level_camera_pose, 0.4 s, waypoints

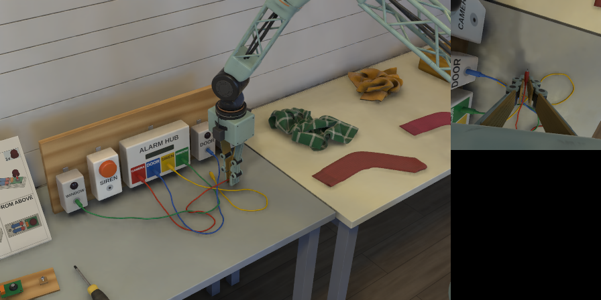R 30 1095 1469, 2 100 4, 69 1 -73, 9. Camera 1127, 1 56 83, 100 -1 0
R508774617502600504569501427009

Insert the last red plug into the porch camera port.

R509763621501599511590504456000
